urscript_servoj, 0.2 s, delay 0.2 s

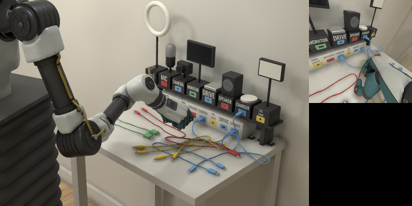R joints -4 19 103 -15 -69 93, 445 -407 58, 44 12 -89, 25 -97 0, 11, tips 17 28 107, 17 66 108, 7 44 74, -10 40 66, -22 39 60. Torso joints 422. Base. Camera -959 -969 809, 83 38 -41, 42 -91 1
servoj([-0.0693, 0.3326, 1.7894, -0.2647, -1.1960, 1.6212])
rq_move(225)
set_thumb([0.017, 0.028, 0.107])
set_index([0.017, 0.066, 0.108])
set_middle([0.007, 0.044, 0.074])
set_ring([-0.010, 0.040, 0.066])
set_little([-0.022, 0.039, 0.060])
set_torso([0.422])
set_base([0.000, 0.000, 0.0000])

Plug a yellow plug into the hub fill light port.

servoj([-0.1721, 0.4526, 1.8640, -0.0755, -1.0759, 1.4846])
rq_move(223)
set_thumb([0.017, 0.027, 0.107])
set_index([0.017, 0.065, 0.108])
set_middle([0.007, 0.044, 0.075])
set_little([-0.021, 0.039, 0.059])
set_base([0.000, 0.000, 0.0001])
